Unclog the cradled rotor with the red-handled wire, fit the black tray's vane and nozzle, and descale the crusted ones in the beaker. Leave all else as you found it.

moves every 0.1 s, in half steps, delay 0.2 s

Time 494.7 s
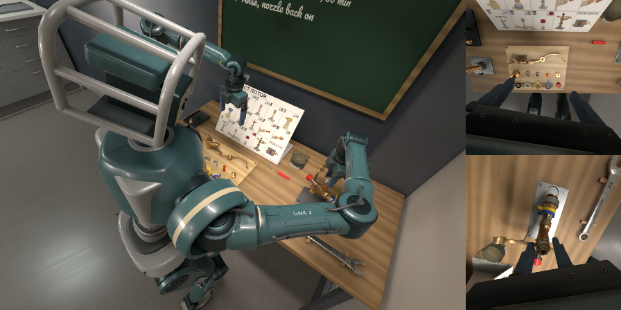C547 R607670382500600500476500403035e576610313 L507638437500600500566500425110e437568457

R500500500502606501500
R500500500500606500500e499492502
R500500500500606500500
R500500500500606500500
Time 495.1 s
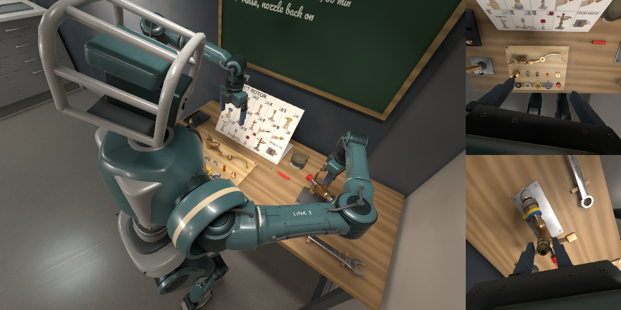C547 R607670382500600500409500458035e576609313 L507638437500600500566500425110e437568457

R500500500500606500500
R500500500500606500500
R500500500500606500500
R500500500502606501500
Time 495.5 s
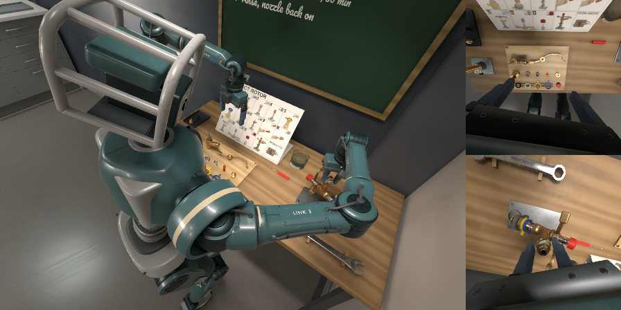C547 R607670382500600500406500535035e576609314 L507638437500600500566500425110e437568457

R500500500502604501500
R500500500500604500500
R500500500500606500500e500494500
R500500500500606500500
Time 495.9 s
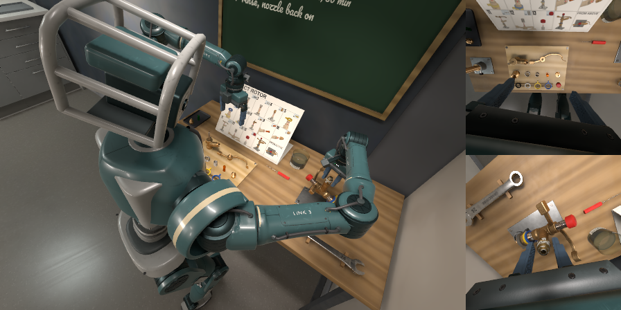C547 R607670382500600500459500591035e576609313 L507638437500600500566500425110e437568457

R500502500500606500500
R500502500500606500500
R500500500500606500500
R500498500500602500500e499492502
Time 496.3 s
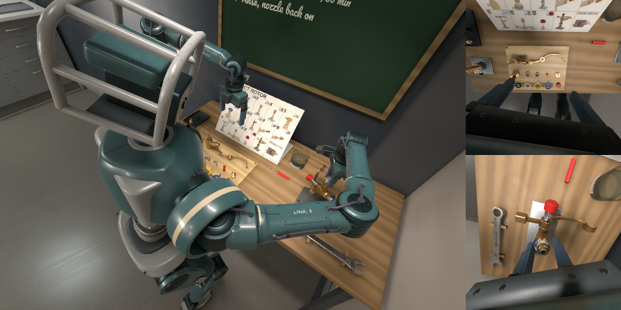C547 R607670382500600500536500593035e576608313 L507638437500600500566500425110e437567457

R500500500500588500500
R500500500502568501465
R500500500502538501500
R500500500500514500500
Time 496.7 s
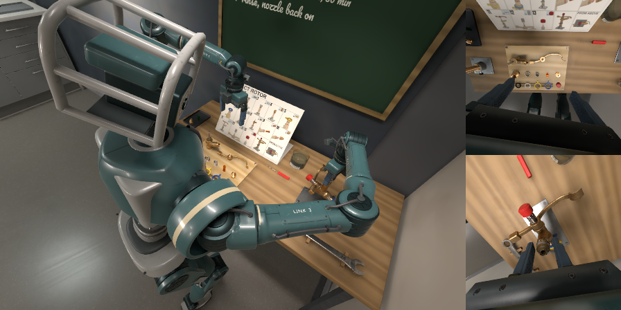C547 R607670382500600500588500548035e576607314 L507638437500600500566500425110e437568457

hold
hold
hold
R500500500500476500500
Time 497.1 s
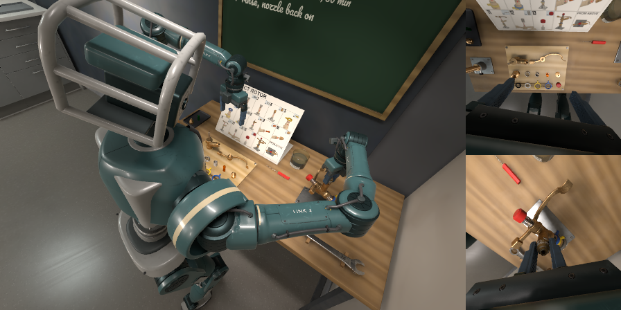C547 R607670382500600500593500537023e576607313 L507638437500600500566500425110e437568457

R500500500500450500500
R500500500500424500500
R500500500498404499500
R500500500498396499500
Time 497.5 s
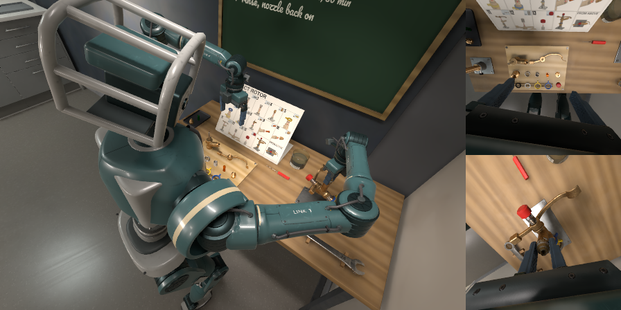C547 R607670382500600500575500566023e576608313 L507638437500600500566500425110e437568457

R500500500500394500500
R500500500500392500500
R500500500498392499500
R500500500498392499500
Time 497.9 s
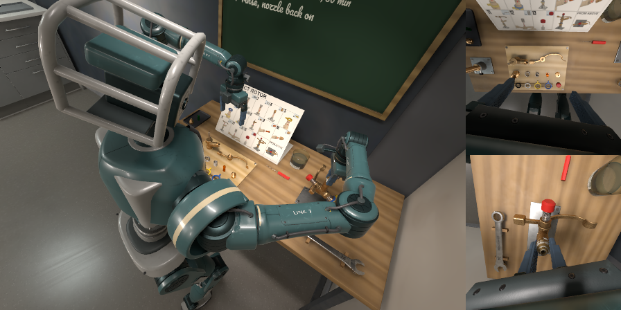C547 R607670382500600500516500599023e576609313 L507638437500600500566500425110e437568457

R500500500500392500500
R500500500500392500500e500494500 Le500502500
R500500500499392497500
R500500500501392498500
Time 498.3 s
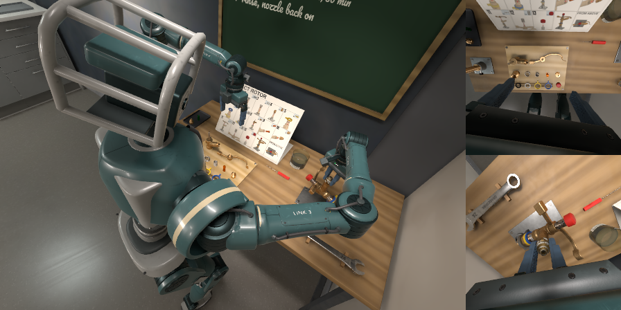C547 R607670382499600500432500573023e576609314 L507638437500600500566500425110e437568457

R500500500500394500500
R500500500498394499500
R500498500500392500500
R500498500500392500500
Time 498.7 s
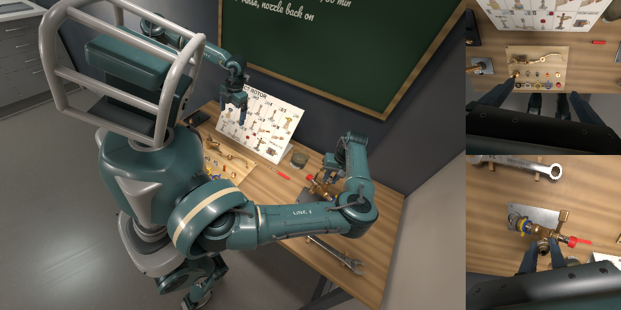C547 R607670382500600500401500512023e576609313 L507638437500600500566500425110e437568457

R500498500501392498500
R500498500501392498500
R500498500499392497500
R500498500499392497500
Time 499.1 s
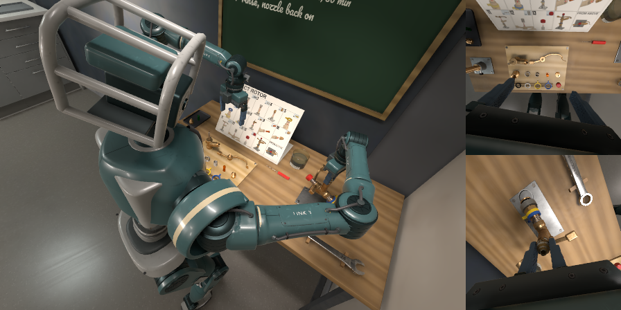C547 R607670382499600500430500429023e576610313 L507638437500600500566500425110e437568457

R500498500500392500500
R500498500500392500500
R500498500501394498500e500492500
R500498500500394500500
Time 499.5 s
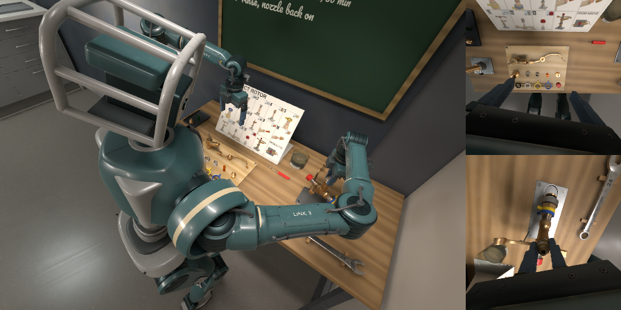C547 R607670382500600500503500400023e576610313 L507638437500600500566500425110e437568457

R500498500498396499500
R500498500501414498500
R500498500501438498512
R500498500498466499500
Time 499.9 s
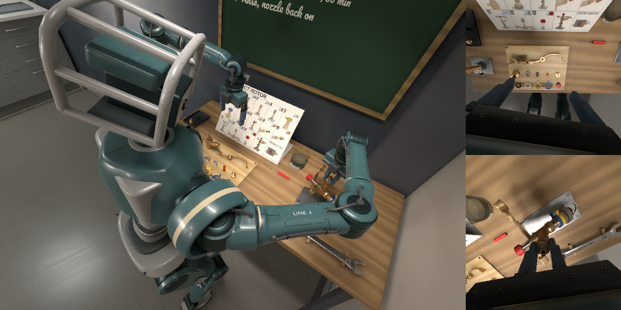C547 R607670382500600500564500423023e576610313 L507638437500600500566500425110e437568457

hold
hold
hold
hold
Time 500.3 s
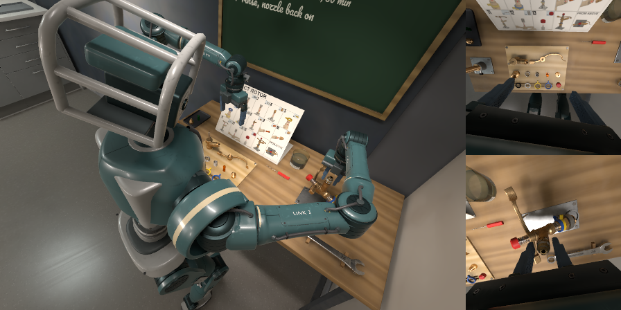C547 R607670382500600500579500439035e576610314 L507638437500600500566500425110e437568457

R500502500500504500500
R500502500502528501500
R500500500502556501500
R500500500500582500500
R500500500500600500500
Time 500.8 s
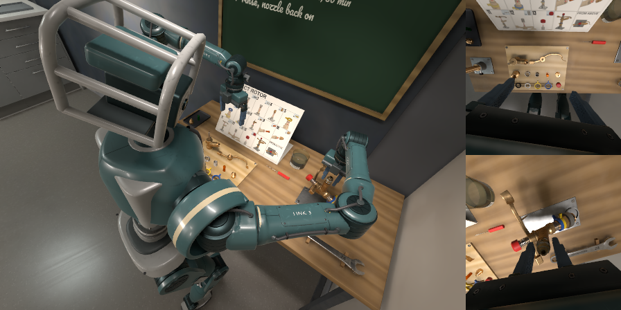C547 R607670382500600500569500428035e576610313 L507638437500600500566500425110e437568457

R500500500500608500500
R500500500500608500500
R500500500500608500500
R500500500500610500500e499490502
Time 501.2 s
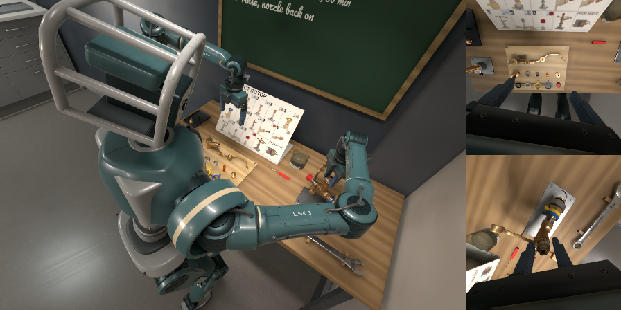C547 R607670382500600500502500400035e576610313 L507638437500600500566500425110e437568457

R500500500502610501500
R500498500502610501500
R500500500500610500500
R500500500500610500500
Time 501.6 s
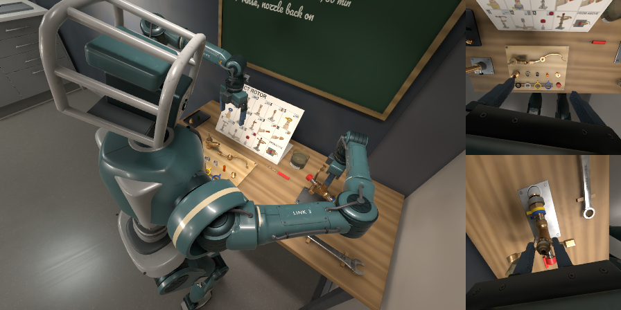C547 R607670382500600500429500430035e576609313 L507638437500600500566500425110e437568457

R500500500500608500500
R500500500500608500500
R500500500500610500500
R500500500500610500500
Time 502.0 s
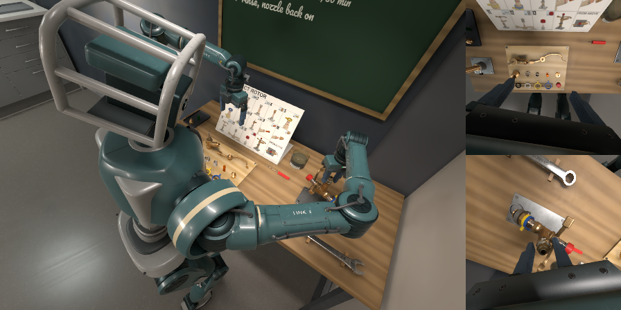C547 R607670382500600500400500504035e576609313 L507638437500600500566500425110e437568457

R500500500502610501500
R500500500502610501500
R500500500500610500500
R500500500500606500500e500494500
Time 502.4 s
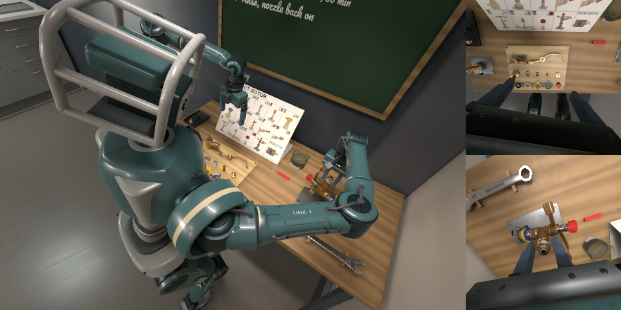C547 R607670382500600500444500583035e576609313 L507638437500600500566500425110e437568457

R500500500500590500500
R500502500500570500465
R500502500500540500500
hold
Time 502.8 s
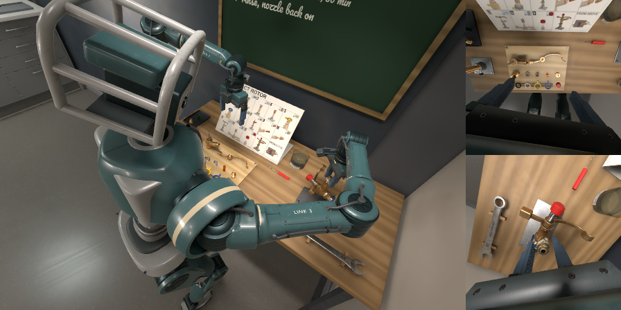C547 R607670382500600500502500600035e576608313 L507638437500600500566500425110e437567458

hold
hold
R500500500500500500500
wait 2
R500500500500476500500
R500500500500450500500
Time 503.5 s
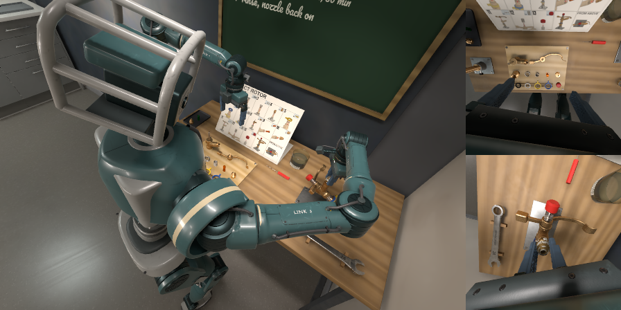C547 R607670382500600500514500599023e576608313 L507638437500600500566500425110e437567458

R500500500500422500500
R500500500500400500500
R500500500500390500500
R500500500498388499500
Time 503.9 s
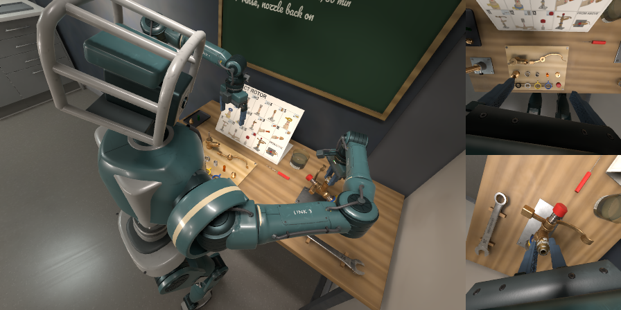C547 R607670382500600500470500595023e576609313 L507638437500600500566500425110e437567458

R500498500498388499500
R500498500500388500500
R500498500500388500500e498496499
R500498500499388497500
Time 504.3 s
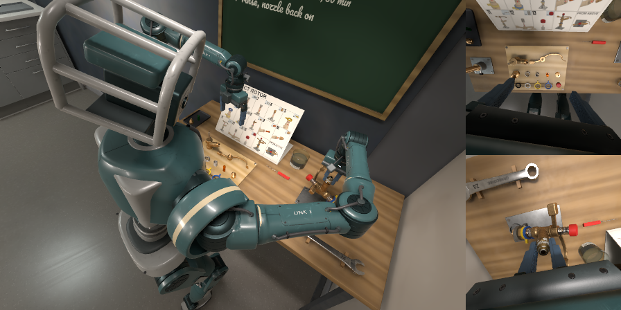C547 R607670382500600500409500541023e576610313 L507638437500600500566500425110e437567458

R500498500499388497500
R500498500500388500500
R500498500500388500500
R500498500499388497500
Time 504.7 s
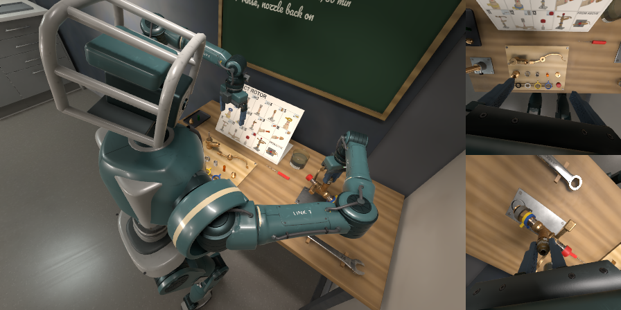C547 R607670382500600500408500460023e576609313 L507638437500600500566500425110e437568457

R500498500501388498500
R500498500500388500500
R502498501498388499500
R502498501501388498500
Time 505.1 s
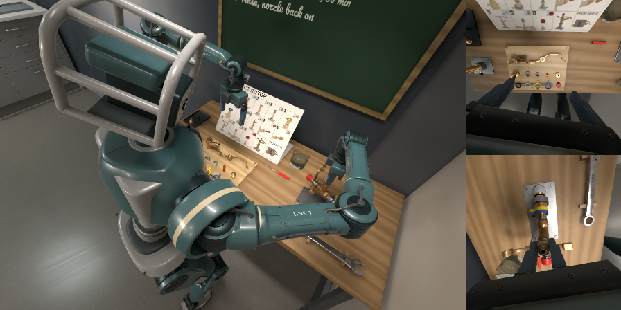C547 R606670382500600500468500405023e576610313 L507638437500600500566500425110e437568457

R502498501500388500500e498494499
R502498501498392499500
R502498501501412498500
R502498501501436498512
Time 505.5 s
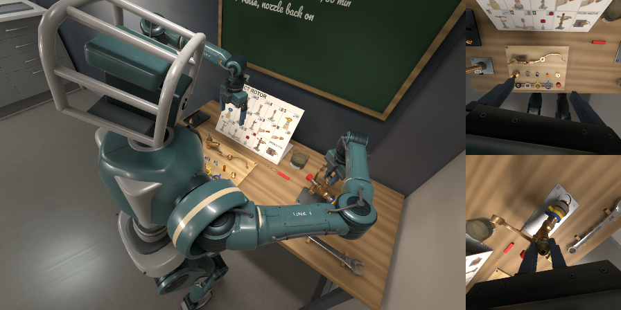C547 R606670382499600500540500408023e576610313 L507638437500600500566500425110e437568457

R502498501501466498500
hold
R498502499500498500500
hold
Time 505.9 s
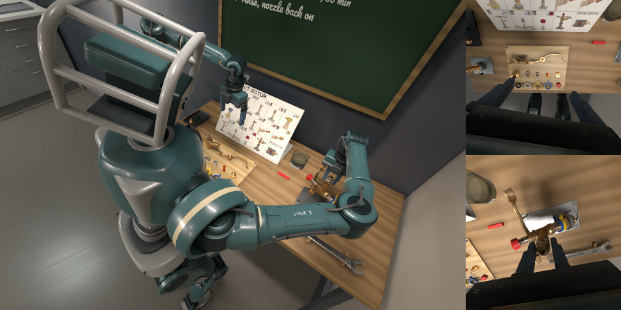C547 R607669382500600500579500439035e576610313 L507638437500600500566500425110e437568457

hold
R500500500500506500500
R500500500500528500500
R500500500500554500500
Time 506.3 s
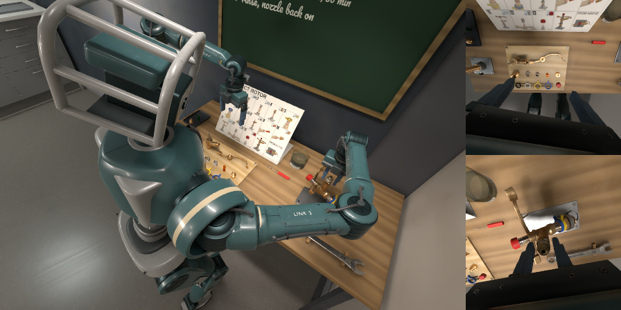C547 R607669382500600500579500439035e576610313 L507638437500600500566500425110e437568457

R500500500500582500500
R500500500500600500500
R500500500500608500500
R500500500502610501500
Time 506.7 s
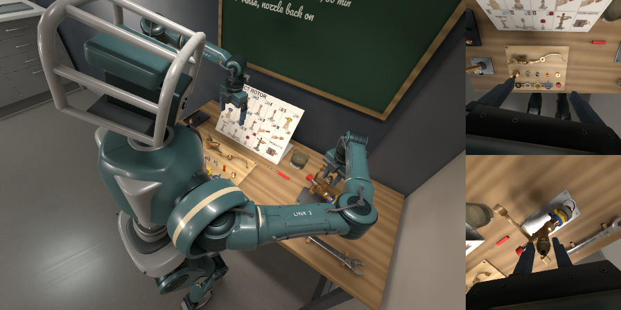C547 R607669382500600500533500406035e576610313 L507638437500600500566500425110e437568457

R500500500502610501500e499494502
R500500500502610501500
R500500500500610500500
R500500500500608500500
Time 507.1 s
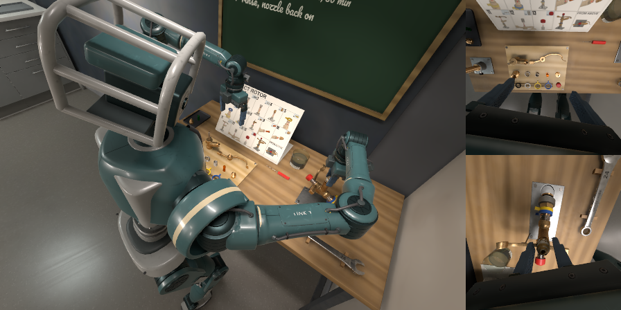C547 R607670382500600500462500407035e576610313 L507638437500600500566500425110e437568457

R500500500500608500500
R500500500502610501500
R500500500502610501500
R500500500500610500500e499492502
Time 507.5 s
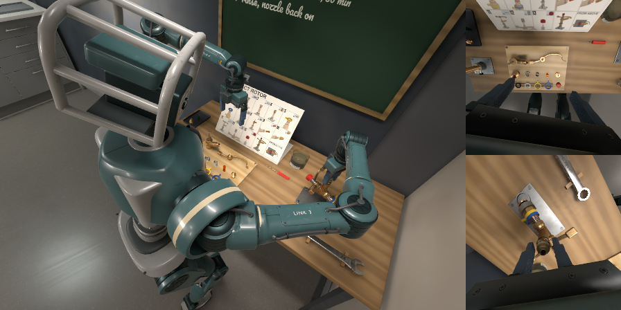C547 R607670382500600500403500474035e576610313 L507638437500600500566500425110e437568457

R500500500500610500500
R500500500500608500500
R500500500502608501500
R500500500502610501500
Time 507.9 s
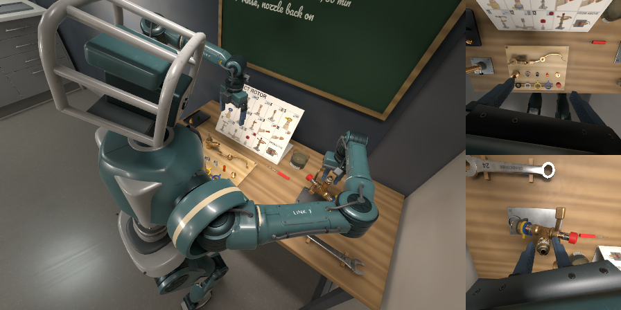C547 R607670382500600500415500553035e576609313 L507638437500600500566500425110e437568457

R500500500500610500500
R500500500500606500500
R500500500500592500500
R500500500500570500465
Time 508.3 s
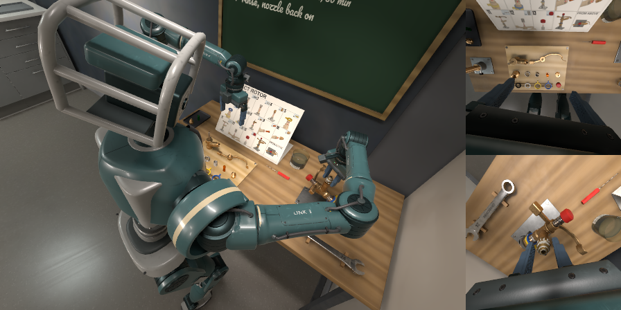C547 R607670382500600500471500596035e576609313 L507638437500600500566500425110e437568457

R500500500500540500500e499490502
hold
hold
hold
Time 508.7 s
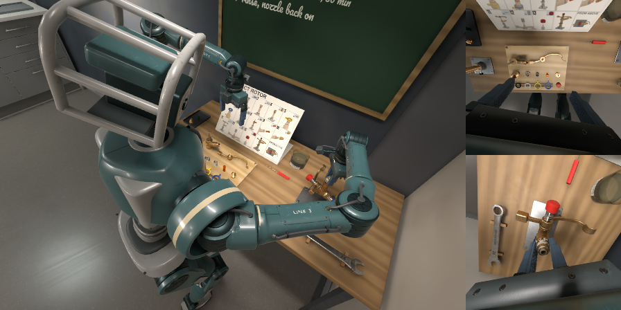C547 R607670382500600500514500599024e576607314 L507638437500600500566500425110e437568457

hold
R500498500500476500500
R500498500500450500500
R500498500500422500500
R500498500500400500500
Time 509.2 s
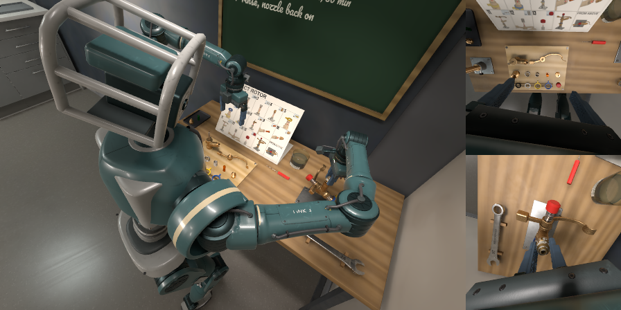C547 R607670382500600500507500600023e576608314 L507638437500600500566500425110e437568457

R500498500500392500500
R500498500500390500500
R500498500498388499500
R500498500498388499500
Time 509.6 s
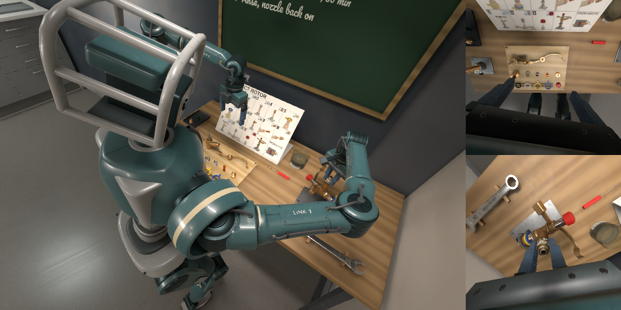C547 R607670382500600500442500582023e576608313 L507638437500600500566500425110e437568457

R500498500498388499500
R500498500500388500500
R500498500500388500500
R500498500499388497500
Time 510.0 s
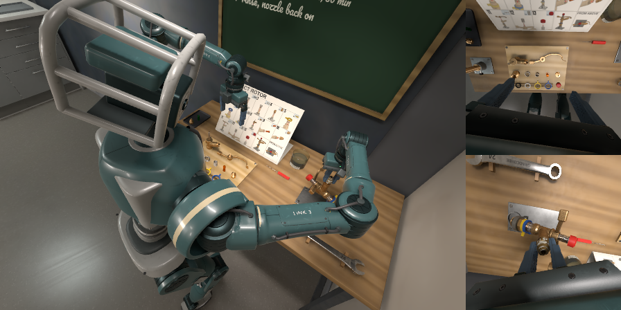C547 R607670382500600500401500512023e576609313 L507638437500600500566500425110e437568457

R500498500499390497500
R500498500500390500500e500496500
R500498500500388500500
R500498500501388498500
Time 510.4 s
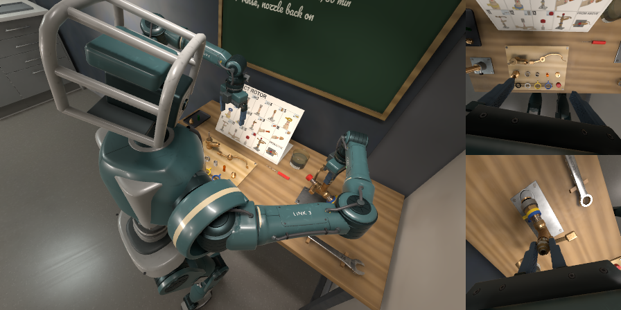C547 R607670382500600500431500427023e576610313 L507638437500600500566500425110e437568457

R502498501500388500500
R502498501501388498500
R502498501501390498500
R502498501499394497500
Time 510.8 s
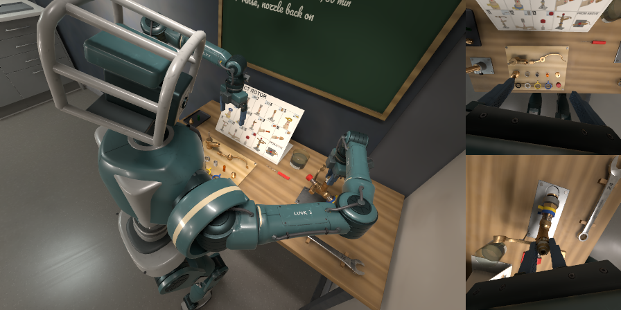C547 R606669382499600500508500400023e576610313 L507638437500600500566500425110e437567458

R502498501501412498500
R500500500500436500500
R500500500500466500500
R500498500500488500500
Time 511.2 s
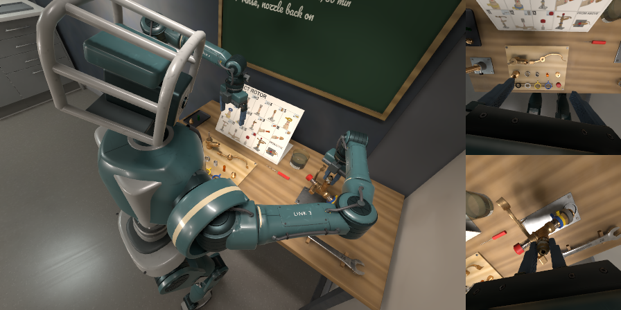C547 R607669382500600500571500430023e576610313 L507638437500600500566500425110e437567458

hold
hold
hold
R500480500
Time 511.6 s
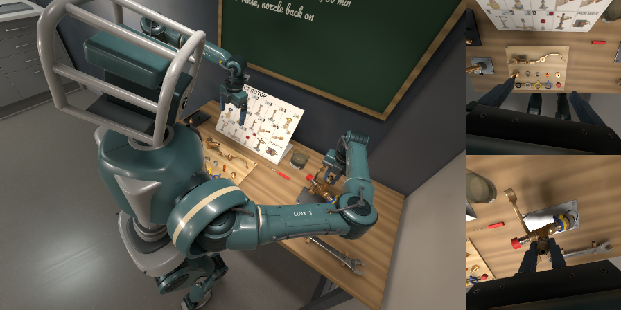C547 R607669382500600500578500437023e576610313 L507638437500600500566500425110e437567458

R496462498
R481458497
R457468496
R420486493e501486467
